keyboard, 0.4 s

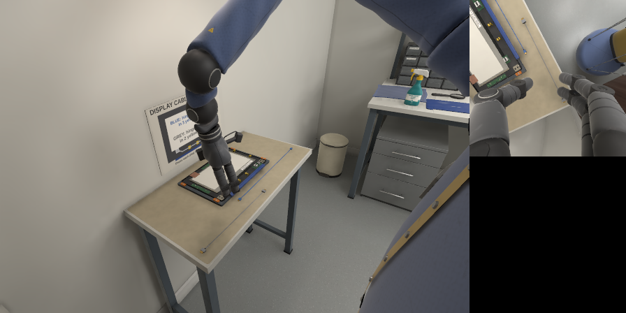R -51 461 593, 15 98 13, 36 7 -93, 47, tips 0 -40 177, 15 30 178, -15 30 178. Base. Camera 1468, -3 52 85, 100 5 0

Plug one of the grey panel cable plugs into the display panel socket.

> a4 f11 s7 k4 e14 j6 x15 thumb 0 5 0 index 0 -1 0 middle 0 -1 0
